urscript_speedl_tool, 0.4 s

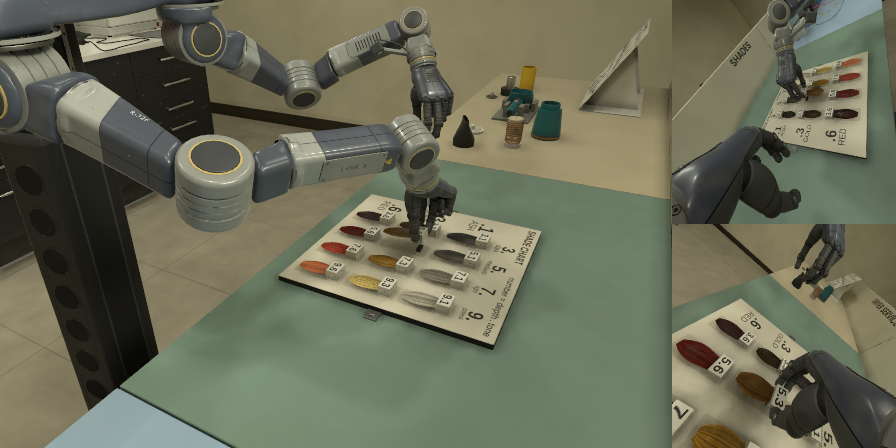R 150 467 832, 1 100 0, 49 -1 87, 27, tips 15 24 124, 24 66 126, 7 66 125, -10 42 56, -22 42 51. L 191 371 1114, 0 100 0, -27 0 96, 46, tips 15 -16 124, 24 -77 126, 6 -78 125, -10 -40 66, -21 -40 59. Base. Camera 524, -1 48 88, 100 2 0

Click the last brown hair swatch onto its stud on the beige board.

speedl(in_tool([-0.002, 0.002, 0.018, 0.01, 0.05, 0.04]), a=5) # right
rq_move(224) # right
set_thumb([0.006, -0.003, -0.001]) # right
set_index([0.000, 0.000, 0.000]) # right
set_middle([0.000, 0.000, 0.000]) # right
set_ring([0.000, 0.000, 0.000]) # right
set_little([0.000, 0.000, 0.000]) # right
speedl(in_tool([0.000, 0.000, 0.000, 0.00, 0.00, 0.00]), a=5) # left
rq_move(132) # left
set_thumb([0.000, 0.000, 0.000]) # left
set_index([0.000, 0.000, 0.000]) # left
set_middle([0.000, 0.000, 0.000]) # left
set_ring([0.000, 0.000, 0.000]) # left
set_little([0.000, 0.000, 0.000]) # left
set_base([0.000, 0.000, 0.000])
